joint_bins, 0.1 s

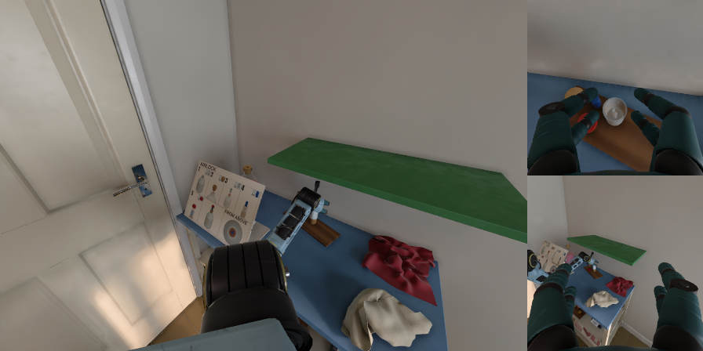R joints 50 30 6 130 99 -81 83, 373 -101 525, 30 95 -11, 95 -28 15, 112, tips 19 -66 131, 19 66 131, -19 66 131, -19 -66 131. L joints 0 28 42 97 11 -66 104, 429 688 115, 49 59 -64, 77 -64 0, 47, tips 19 32 131, 19 -31 131, -19 -31 131, -19 31 131. Torso joints 654. Base. Head 79 28. Camera 70 91 623, 16 87 -47, 98 -19 0

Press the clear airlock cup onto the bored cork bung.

128 128 128 128 128 128 128 255 128 128 128 128 128 128 128 128 128 128 128 128 129 128 127 124 127 131 128 122 128 128 128 128 128 128 128 128 128 128 128 128 128 128 128 128 128 128
